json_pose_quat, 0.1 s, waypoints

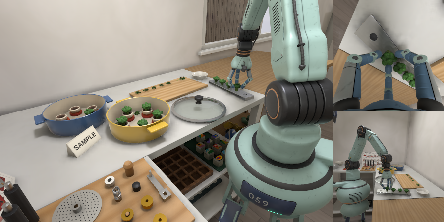R -437 -242 50, -5 -3 -100, -13 -99 4, 36, tips 0 -26 146, 22 13 146, -23 13 146. Base. Camera 481 -28 395, -71 -52 -48, -57 82 -4
{"arm": {"position": [-0.437, -0.242, 0.050], "rotation": [0.019, 0.997, -0.065, -0.025], "gripper": 0.036, "thumb": [0.000, -0.026, 0.146], "index": [0.022, 0.013, 0.146], "middle": [-0.023, 0.013, 0.146]}, "base": [0.000, 0.000, 0.000]}

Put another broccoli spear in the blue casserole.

{"arm": {"position": [-0.425, -0.259, 0.090], "rotation": [0.017, 0.997, -0.066, -0.024], "gripper": 0.022, "thumb": [0.000, -0.024, 0.145], "index": [0.019, 0.011, 0.145], "middle": [-0.019, 0.011, 0.144]}}
